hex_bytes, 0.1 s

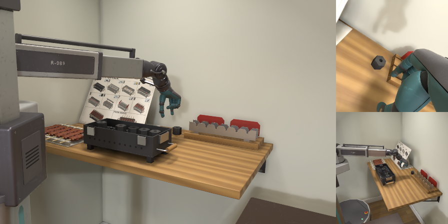R 8 299 1422, -2 100 -1, 61 2 79, 33, tips 15 12 122, 15 83 123, 6 36 87, -9 31 78, -18 32 70. Base. Camera 427, 1 20 98, 100 -3 0

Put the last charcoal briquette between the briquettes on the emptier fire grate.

8548EF82A8038098DCA78800800800800800800800800800800800800800800800800800800
